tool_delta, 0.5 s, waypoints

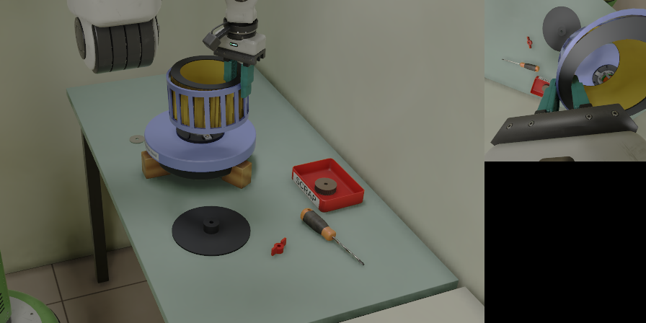R 15 686 1351, 0 100 -1, -87 0 48, 26. Base. Camera 998, 2 54 84, 100 -3 0

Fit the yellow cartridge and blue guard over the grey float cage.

R409567464500500499494 B500500500
